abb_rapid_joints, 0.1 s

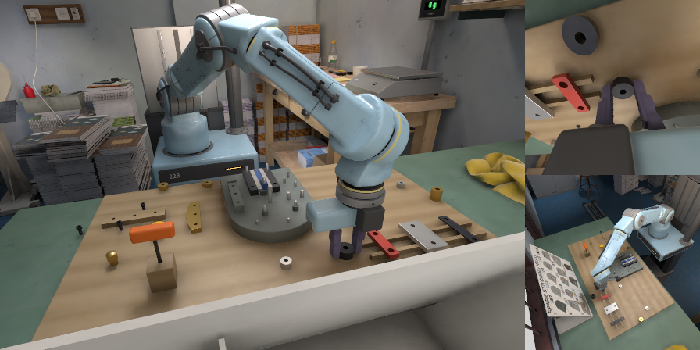R joints -16 62 15 58 -36 73 11, 683 264 28, 0 0 -100, 0 -100 0, 26. Torso joints 507. Camera 1021 46 349, -88 19 -44, 23 97 -4
MoveAbsJ [-16.4,61.8,15.5,57.6,-36.1,73.4,10.8], vmax, fine, tool0;
g_MoveTo 26.0;
Set_torso [506.5];

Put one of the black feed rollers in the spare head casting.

MoveAbsJ [-15.8,61.6,17.0,57.5,-37.8,74.2,11.2], vmax, fine, tool0;
g_MoveTo 0.5;
